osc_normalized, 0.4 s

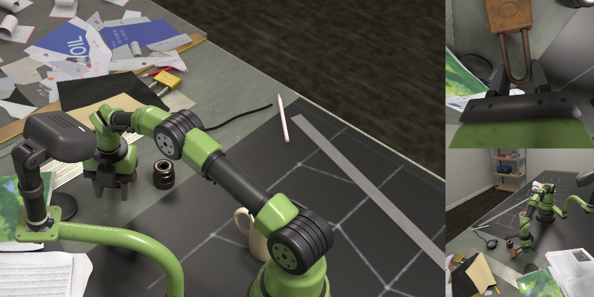R 306 312 63, 0 0 -100, -14 -99 0, 40. Camera -689 178 1145, 71 -6 -70, -4 -100 4

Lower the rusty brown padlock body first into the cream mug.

[0.035, 0.000, 0.036, 0.000, 0.000, 0.000, 0.21]
